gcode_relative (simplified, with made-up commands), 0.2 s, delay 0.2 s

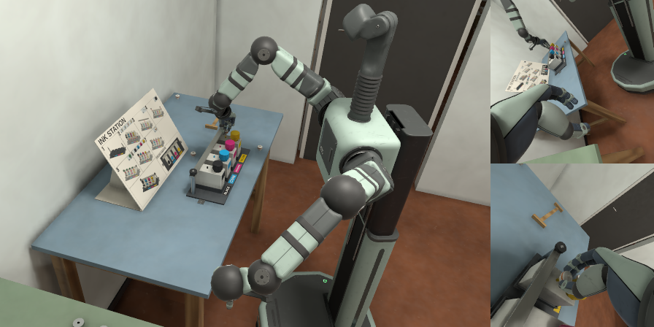R 421 -415 951, 0 0 -100, -51 -86 0, 14, tips 13 26 104, 20 53 105, 5 54 105, -8 36 47. L 454 429 1011, 0 0 -100, 0 100 0, 39, tips 13 -14 105, 20 -65 105, 5 -65 105, -8 -34 56. Base. Camera 523 1042 1864, -11 -80 -59, -99 8 7

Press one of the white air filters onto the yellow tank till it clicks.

T1 G91 G1 X-0.4 Y-0.2 Z-6.3 A0.0 B0.0 C0.0 S0.0
T2 G91 G1 X0.0 Y0.0 Z0.0 A0.0 B0.0 C0.0 S38.2
